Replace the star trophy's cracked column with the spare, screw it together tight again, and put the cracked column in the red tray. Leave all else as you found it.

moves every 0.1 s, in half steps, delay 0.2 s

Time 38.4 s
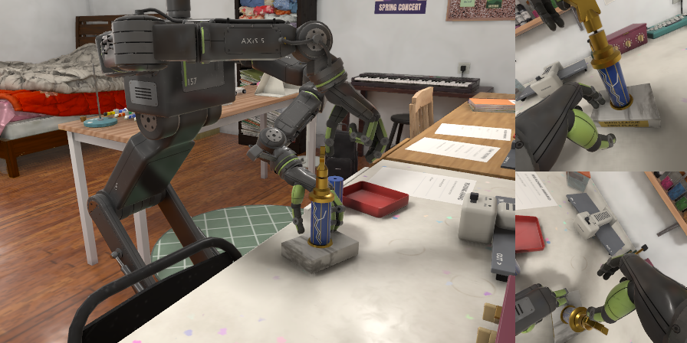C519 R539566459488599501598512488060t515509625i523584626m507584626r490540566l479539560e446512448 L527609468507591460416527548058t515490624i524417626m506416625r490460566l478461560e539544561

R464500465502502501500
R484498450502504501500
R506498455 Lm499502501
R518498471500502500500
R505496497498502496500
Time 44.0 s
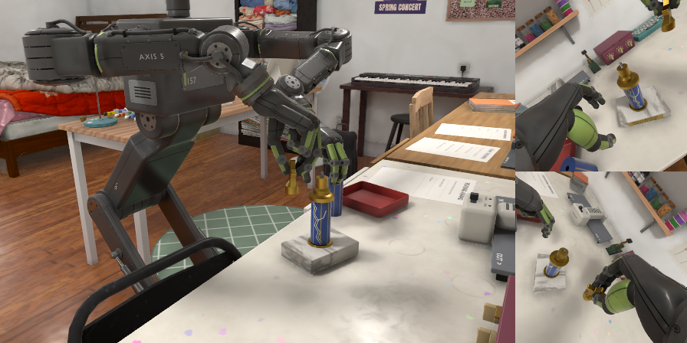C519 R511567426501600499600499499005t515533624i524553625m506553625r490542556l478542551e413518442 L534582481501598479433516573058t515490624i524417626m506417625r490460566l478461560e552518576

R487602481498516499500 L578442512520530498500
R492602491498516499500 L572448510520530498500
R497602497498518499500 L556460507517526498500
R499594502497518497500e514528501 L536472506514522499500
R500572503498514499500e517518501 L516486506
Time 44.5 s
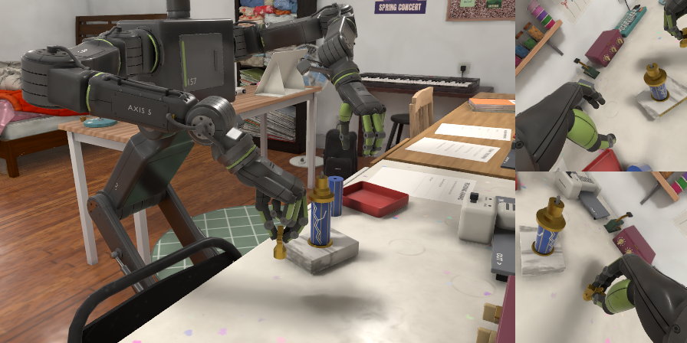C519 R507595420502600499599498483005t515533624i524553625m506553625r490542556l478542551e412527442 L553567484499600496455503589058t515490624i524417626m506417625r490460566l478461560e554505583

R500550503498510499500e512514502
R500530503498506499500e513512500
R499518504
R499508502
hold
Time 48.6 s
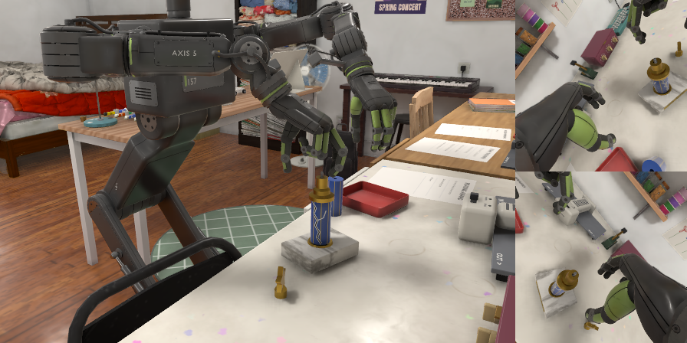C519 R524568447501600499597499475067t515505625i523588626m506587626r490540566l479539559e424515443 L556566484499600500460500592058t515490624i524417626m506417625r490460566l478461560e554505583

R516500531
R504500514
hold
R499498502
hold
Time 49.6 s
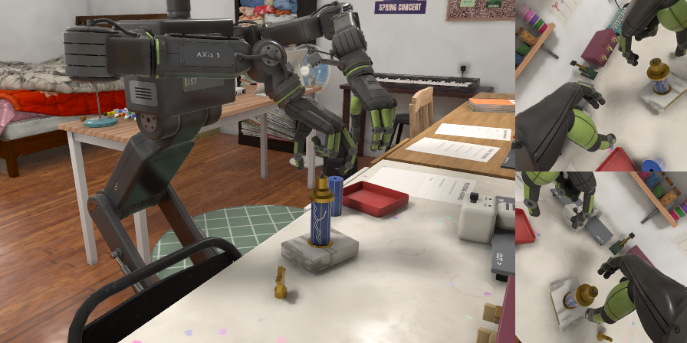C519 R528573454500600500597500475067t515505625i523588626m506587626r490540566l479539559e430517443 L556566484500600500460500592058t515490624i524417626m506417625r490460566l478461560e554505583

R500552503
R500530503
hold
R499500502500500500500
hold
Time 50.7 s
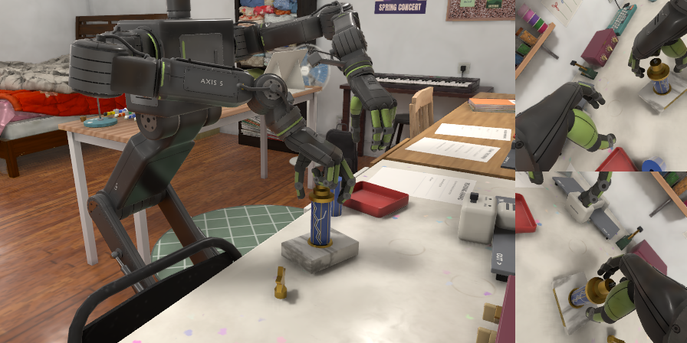C519 R528586454500600500597500475060t515509625i523584626m506583626r490540566l479539559e431521443 L556566484500600500460500592058t515490624i524417626m506417625r490460566l478461560e554505583

Rt500504500i500496500m500494500
Rt500504500i500495500m500494500
Rt500504500i500495500m500494500
Rt500504500i500495500m500497500
Rt500499500i500494500m500500499
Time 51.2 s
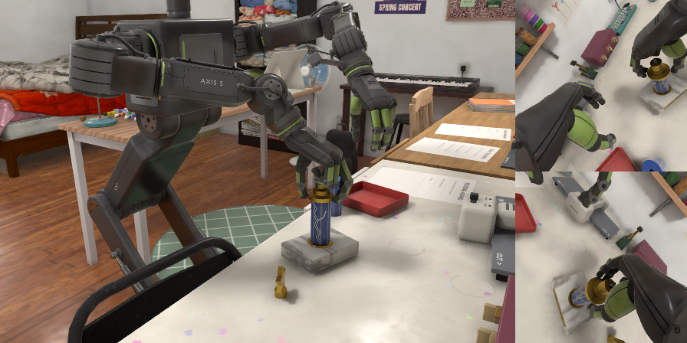C519 R528586454500600500597500475047t515514625i523577626m506575626r490540566l479539559e431521443 L556566484500600500460500592058t515490624i524417626m506417625r490460566l478461560e554505583

Rt500502500i500499500m500497499
Rt500507499i500497499m500495498r500500499l500500499
Rt501512498i500496498m500493498r500500497l500500497
Rt501512498i500494499m500493498l501500497
R499492504r500500497
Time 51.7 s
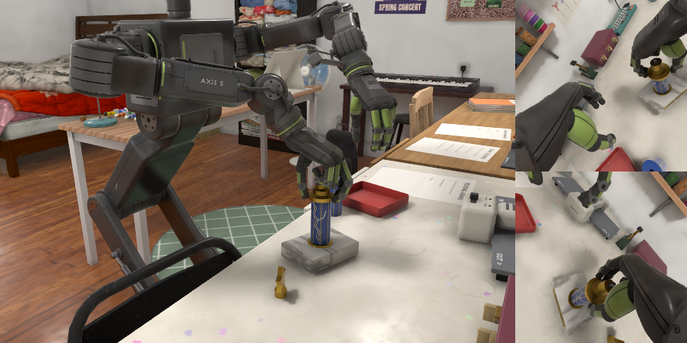C519 R528586454500600500597500475044t515516624i524575625m506574625r490540566l479539559e431521443 L556566484500600500460500592058t515490624i524417626m506417625r490460566l478461560e554505583

R499482504r500500497l501501498
R499466504i499494499l500500498
R499452504r500500497l500500498
R497440503r500500497l500500498
R494430501
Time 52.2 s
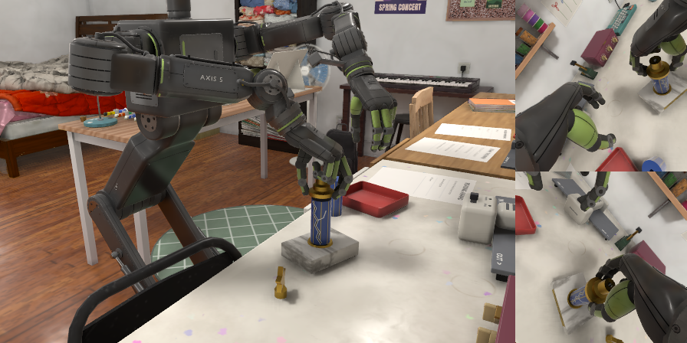C519 R528581454500600500597500475043t515516624i524575625m506574625r490540561l479539555e430519443 L556566484500600500460500592058t515490624i524417626m506417625r490460566l478461560e554505583

R483438489r500501498l500501498
R466458469
R451478455e447492495
R445490450r499501499l500501499
R445496450 L494498495
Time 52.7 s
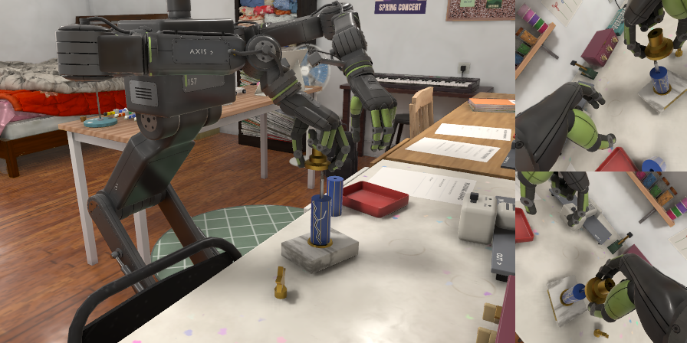C519 R523567450500600500597500475043t515516624i524575625m506574625r490541558l479540552e422515442 L556566485500600500460500592058t515490624i524417626m506417625r490460566l478461560e554505583

R445498450 L483498483
R445498450r500501499l500501499 L465500466
R445498450 L448500447
R447498454 L435500434
R453498459 L429500426
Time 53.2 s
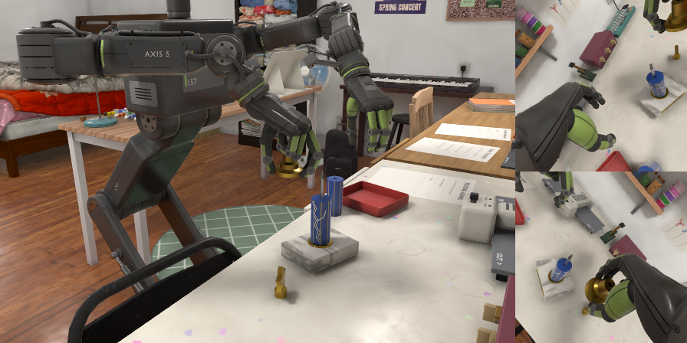C519 R508567435500600500597500475043t515516624i524575625m506574625r490542557l478542551e407517443 L551566479499600500460500592058t515490624i524417626m506417625r490460566l478461560e551506575

R464498468 L429500426
R475496480e485496503 L431500430e446520424
R486496491 L442500442e453532438
R494496498 L459500459e464538455
L477500478e478528474
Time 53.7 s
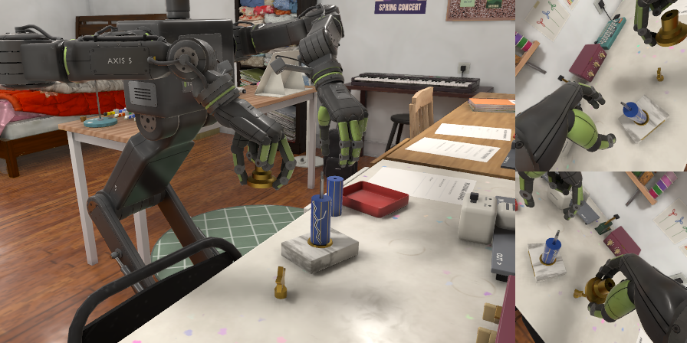C519 R498567426500600501597500475043t515516624i524575625m506574625r490542556l478542551e400517444 L532567459499600500460499592058t515490624i524417626m506417625r490460566l478461560e538510556

Le490514490
R502496504
hold
hold
L499510502
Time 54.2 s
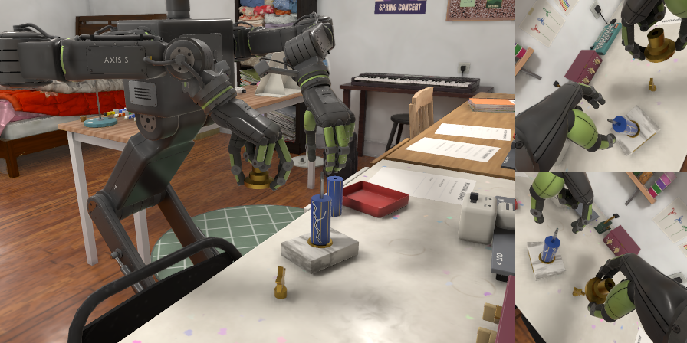C519 R498567426500600500597500475043t515516624i524575625m506574625r490542556l478542551e400517444 L528567454499600500460500592058t515490624i524417626m506417625r490460566l478461560e535513553

L499524502e498528496
L499544504e501552496
L501558506e498564493
L499566504e494558492
L499562502e491544495
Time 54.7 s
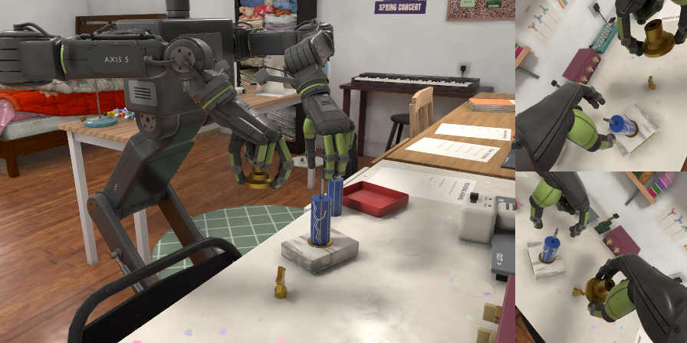C519 R498567426500600500597500475043t515516624i524575625m506574625r490542556l478542551e400517444 L528575454499600500460500592058t515490624i524417626m506417625r490460566l478461560e536522552

L499546502
L499532504
L499514504
hold
hold
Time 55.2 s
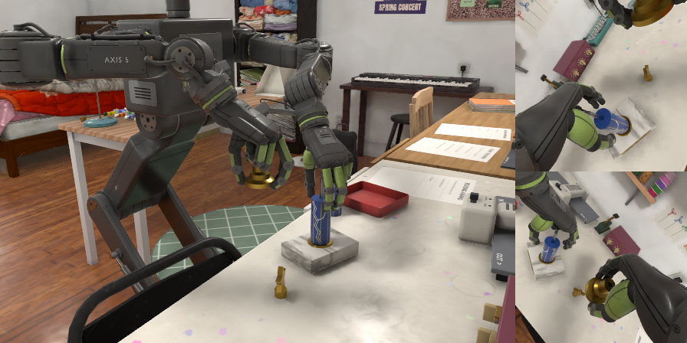C519 R498567426500600500597500475043t515516624i524575625m506574625r490542556l478542551e400517444 L527588454499600500460500592058t515490624i524417626m506417625r490460566l478461560e535530552

hold
hold
L500496503
L500494503
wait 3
Lt500495500i500505500m500505500
hold
Rt502511499i499494499m500494499r500501499 Lt500495500i500505500m500505500
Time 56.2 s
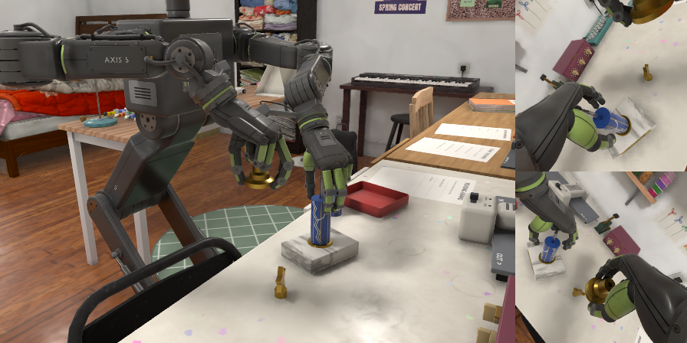C519 R498567426500600500597500475043t515516624i524575625m506574625r490542556l478542551e400517444 L528588454499600500460500592057t515489624i524417626m506417625r490460566l478461560e535529552

L499498504t500496500i500505500m500505500
Lt500496500i500505500m500505500
Lt500496500i500506500m500505500
Lt500496500i500506500m500505500
Lt500496500i500506500m500505500
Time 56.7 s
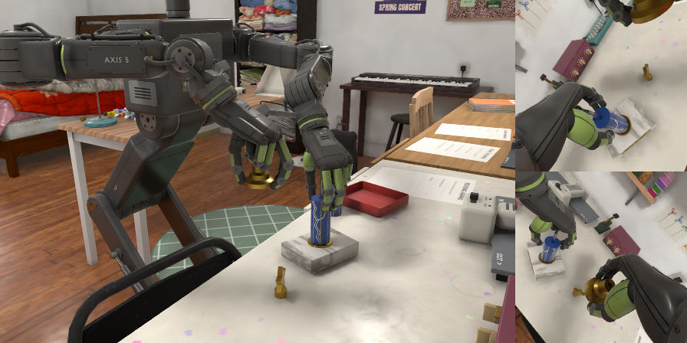C519 R498567426500600500597500475043t516516624i523575625m506573626r490543556l478542550e400517444 L528588454499600500460500592041t515482624i524426626m506426625r490460566l478461560e535529552

Lt500496500i500501500m500505500
Lt499496500m500499500
Lt500498499i500504499m500501499
Lt500494499i499507499m500504499r500500498l500499498
Rt499511499 Lt501491498i499508498m500507498r500500497l501500497
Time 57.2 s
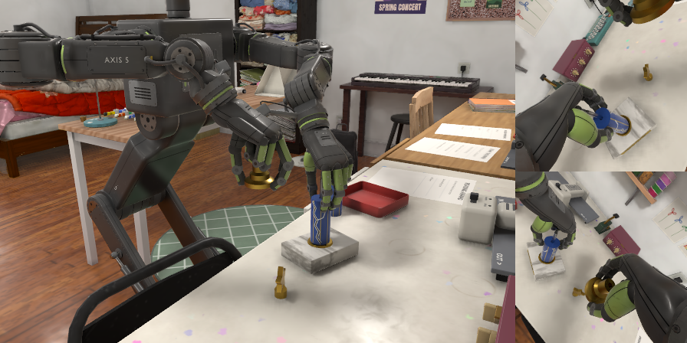C519 R498567426500600500597500475043t516516624i523575625m506573626r490543556l478542550e400517444 L528588454499600500460500592034t515478625i524429626m506428626r490460566l478461560e535529552

Ll501499497
L499490504t501490498i499508498r500500497l501499497
L499476504i499507499r500500497
L499456504r500500497l500500498
L499436504r500500497l500500498
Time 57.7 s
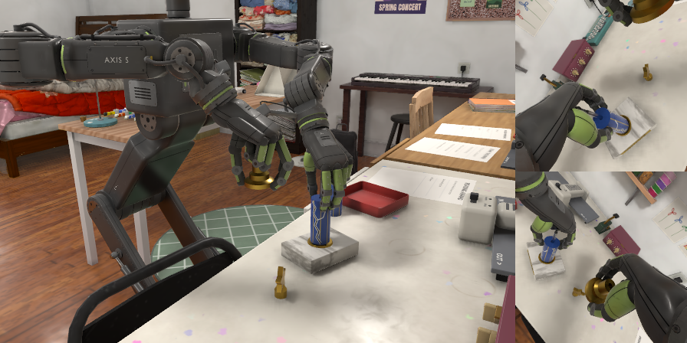C519 R498567426500600500597500475043t515516625i523574625m506573626r490543556l478542550e400517444 L528587454499600500460500592032t515477624i524430625m506430625r490460562l479460556e535528552

L499424504
L499418504r500499497l500499498
L499416504
L497416503
L497416503r499499499l500499499
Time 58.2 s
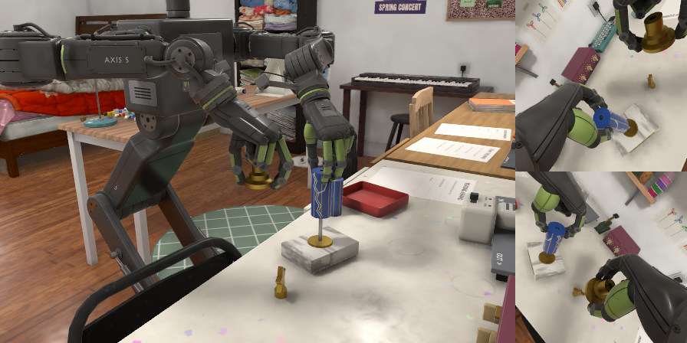C519 R498567426500600500597500475043t515516625i523574625m506573626r490543556l478542550e400517444 L528569454499600500460500592032t515477624i524430626m506430625r491459558l479459553e536518553

L499420504
L500430503
L500450503r500499499l500500499
L500470503
L500486503
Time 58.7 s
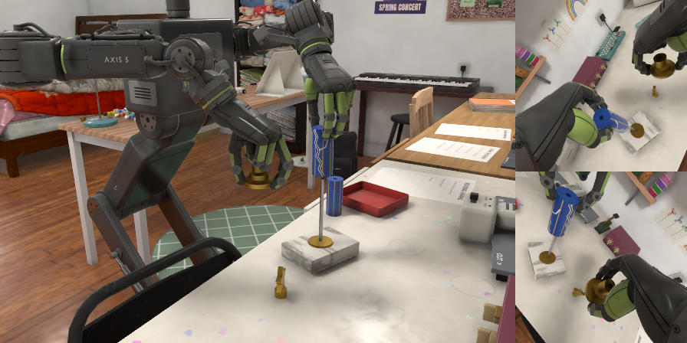C519 R498567426500600500597500475043t515516625i523574625m506573626r490543556l478542550e400517444 L528549454500600500460500592032t515478624i524431626m506430625r490458557l478458551e534508553

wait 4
L499498504
hold
hold
L507498516
L517498532
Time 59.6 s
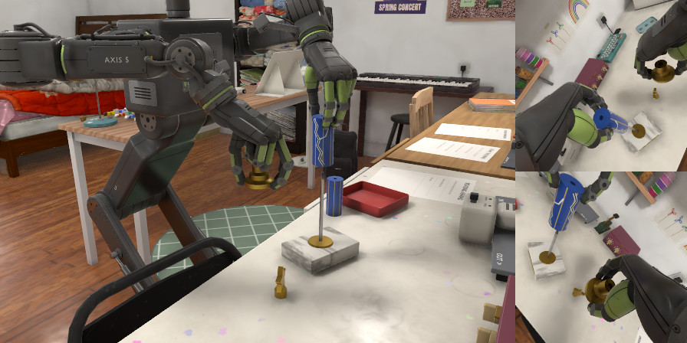C519 R498567426500600500597500475043t515516625i523574625m506573626r490543556l478542550e400517444 L528547454499600500460500592032t515478624i524431626m506430625r490457556l478458551e534508552

L532498555500498500500
Rt501512498 L541498573500496500500
L550498585500496500500
L553498587e551510573
L553498590502496501500
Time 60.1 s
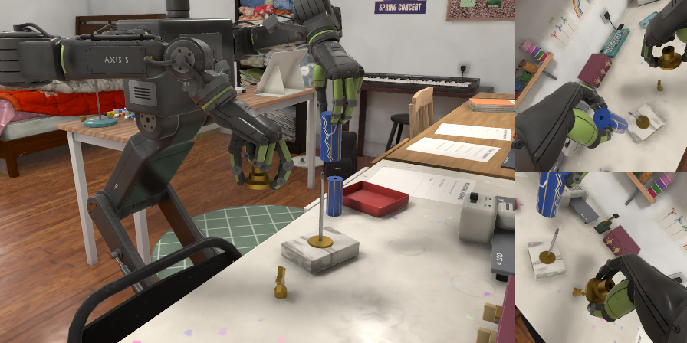C519 R498567426500600500597500475043t515516624i523574625m506573626r490543556l478542550e400517444 L535547467500600500458500591032t515478624i524431626m506430625r490457556l478458551e546507566

L553498590
L553496590499496502500
L553498590
L553500590502498501500
L554506588502496501500
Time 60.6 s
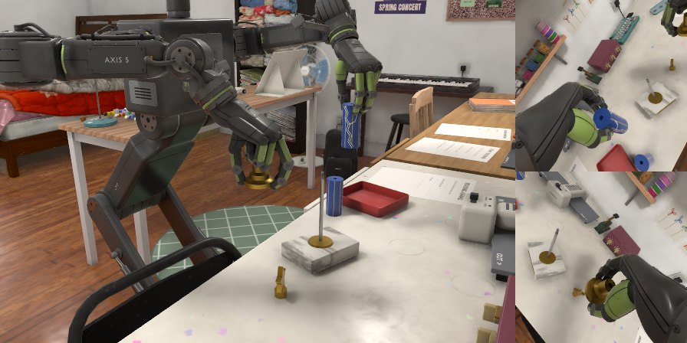C519 R498567426500600500597500475043t515516624i523574625m506573626r490543556l478542550e400517444 L550547490499600499455501589032t515478624i524431626m506430625r490457556l478458551e557510590

L551520586
L548536581502498501500
L543556571500496500500
L534572559500496500500
L524586543
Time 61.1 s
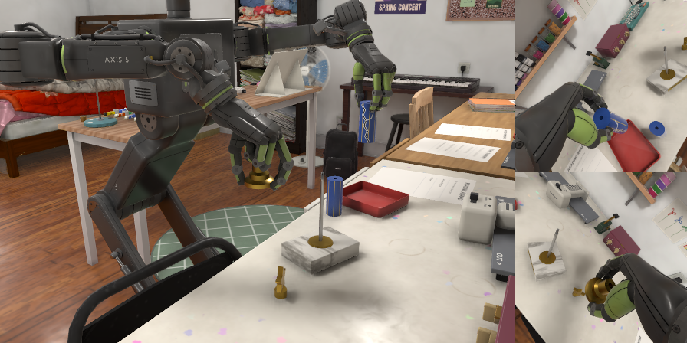C519 R498567426500600500597500475043t515516624i523574625m506573626r490543556l478542550e400517444 L564553512499600499453500588032t515478624i524431626m506430625r490457556l478458551e560516612

L516592528500496500500
L509594518
L505586509500496500500
L502564507
L499542504500498500500
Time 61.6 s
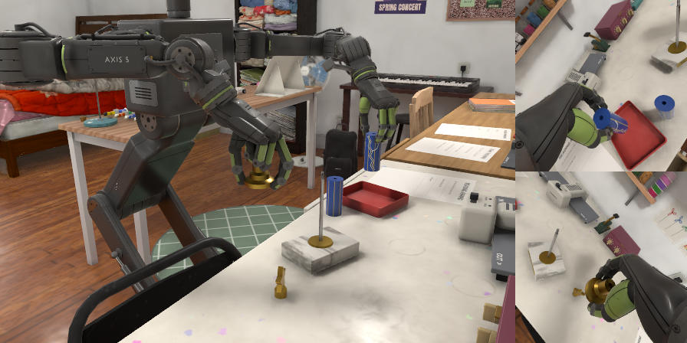C519 R498567426500600500597500475043t515516624i523574625m506573626r490543556l478542550e400517444 L569577521499600499450500587032t515478624i524431626m506430625r490457556l478458551e560527619

L499518502
hold
L499498502t502489498i499507498
hold
hold
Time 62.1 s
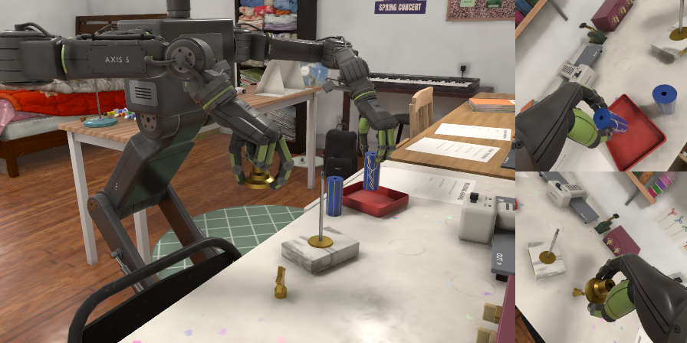C519 R498567426500600500597500475043t515516624i523574625m506573626r490543556l478542550e400517444 L569585521498600499449500586032t515478624i524431626m506430625r490457556l478458551e559530619

hold
hold
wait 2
L499512502
L500528500
L499538502
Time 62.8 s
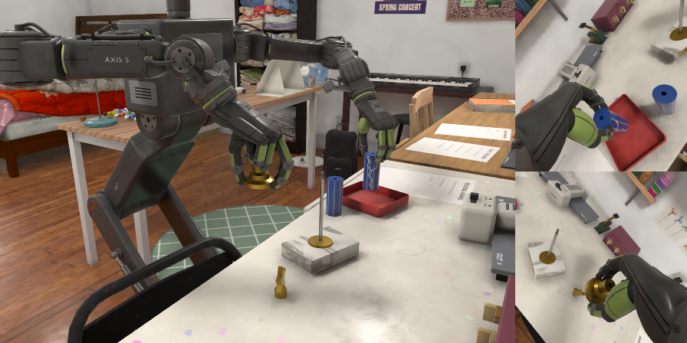C519 R498567426500600500597500475043t515516624i523574625m506573626r490543556l478542550e400517444 L569585521498600499449500586032t516478624i524431625m506431625r490457556l478458551e559531619

L499538502
L499530502
L499520502
hold
Lt500489498m500504499
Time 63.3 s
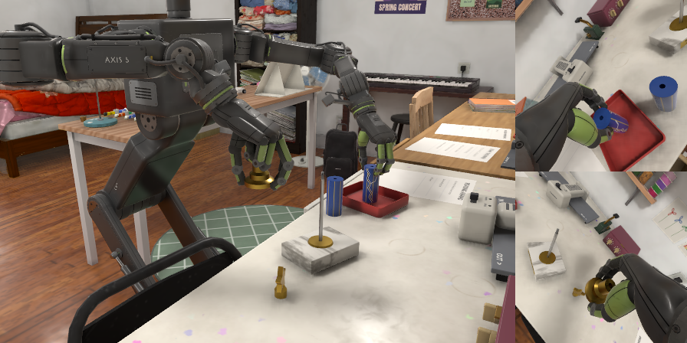C519 R498567426500600500597500475043t515516624i523574625m506573626r490543556l478542550e400517444 L569595521498600500449499586032t516478624i524431625m506431625r490457556l478458551e559535618

L500500503
hold
Lt500492498i499505499m500503499
Lt500497500i500502500m500501500
Lt500501500i500499500m500499500
Lt500503500i500497500m500497500
Lt500505500i500495500m500495500
Lt500513500i500485500m500487500r500500503l500502504
Lt499509500i500488500m500489500r500501504l500501503
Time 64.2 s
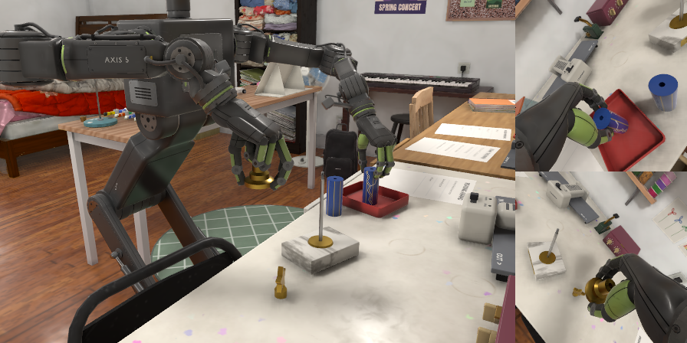C519 R498567426500600500597500475043t515516624i523574625m506573626r490543556l478542550e400517444 L569596521498600500449500586037t516480624i524429626m506428625r490457556l478458551e559535618

Li499493500r500502507l501502506
Ll501501504
Lr500499503l500500503
L499494502r500500502l500500502
L499482502r500500502
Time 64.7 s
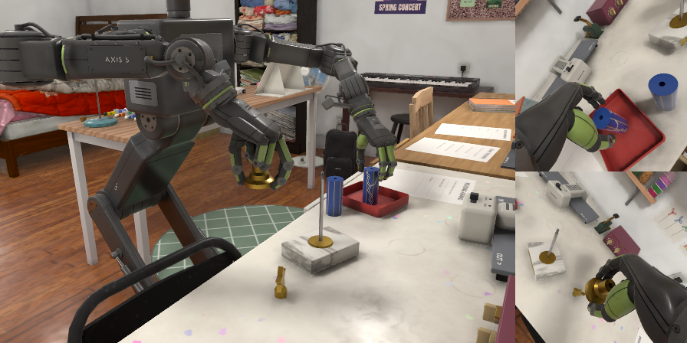C519 R498567426500600500597500475043t515516624i523574625m506573626r490543556l478542550e400517444 L569596521498600499449500586059t515490624i523416626m506417625r490459563l479461557e559535618

L497468500
L481456492r500501501l501500501
L458454481500498500500
L434472467500496500500
L419492457501496498500
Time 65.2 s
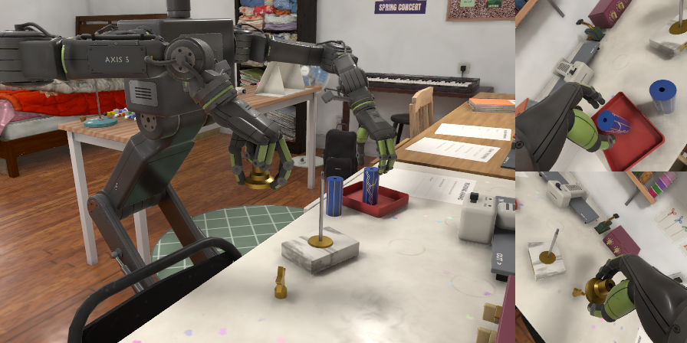C519 R498567426500600500597500475043t515516624i523574625m506573626r490543556l478542550e400517444 L567589519498600499449500586059t515490624i523416626m506417625r490460566l479461559e559532616

L415504456501496498500e499506435
L421506461
L442504473500498497500
L461502484
L482500493500498500500
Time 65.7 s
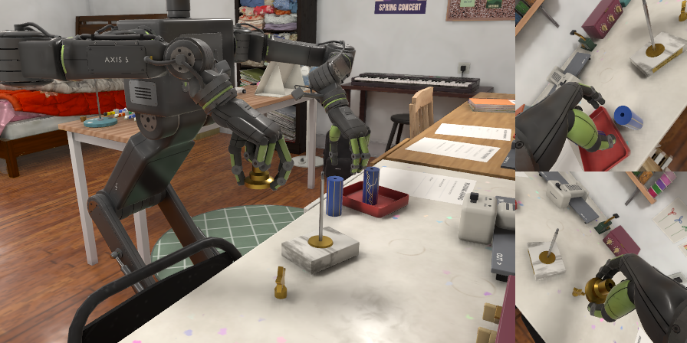C519 R498567426500600500597500475043t515516624i523574625m506573626r490543556l478542550e400517444 L546588508499600500446500584059t515490624i523416626m506417625r490460566l479461559e559534601

hold
L499498502
hold
L499500502
L500514503
L502530504
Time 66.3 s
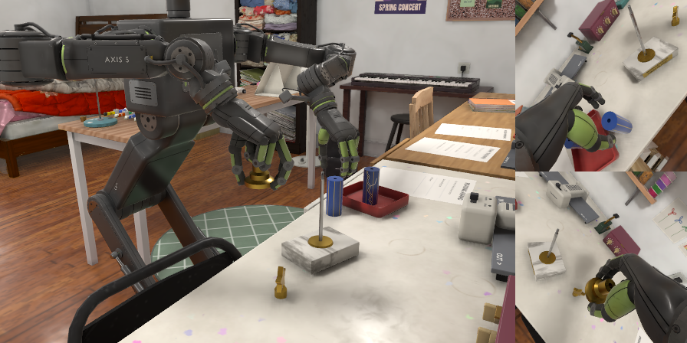C519 R498567426500600500597500475043t515516624i523574625m506573626r490543556l478542550e400517444 L543588506500600500445500583059t515490624i523416626m506417625r490460566l479461559e558534599

L502538504
L502536504
L500520503
hold
L499498502
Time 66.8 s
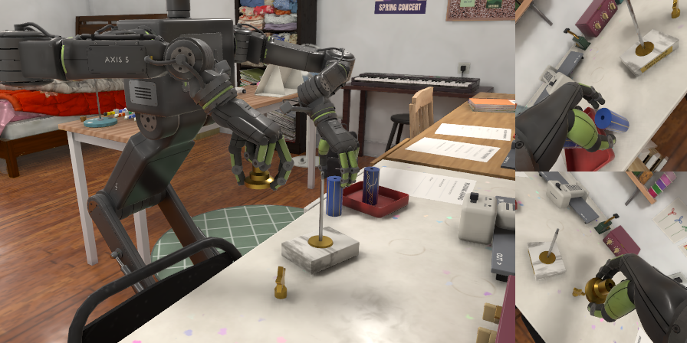C519 R498567426500600500597500475043t515516624i523574625m506573626r490543556l478542550e400517444 L543596507500600500445500583059t515490624i523416626m506417625r490460566l479461559e558538599

hold
Lt500495500i500504500m500505500
hold
Lt500495500i500504500m500505500
Lt500496500i500505500m500505500
Lt500496500i500505500m500505500
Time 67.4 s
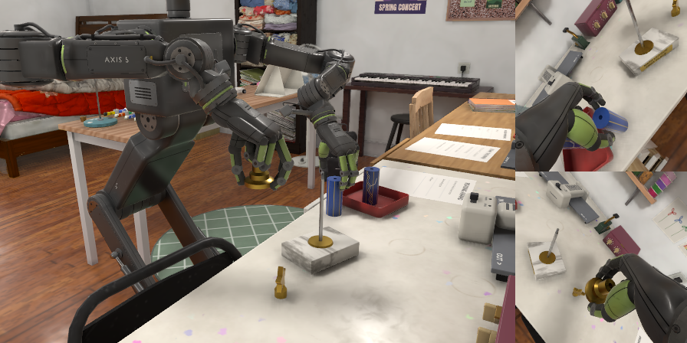C519 R498567426500600500597500475043t515516624i523574625m506573626r490543556l478542550e400517444 L543597507500600500445500583050t515486624i523420626m506421625r490460566l479461559e558539599

Lt500496500i500506500m500505500
Lt500496500i500506500m500505500
Lt500496500i500506500m500505500
Lt500496500i500506500m500505500
Lt500499500i500506500m500505500
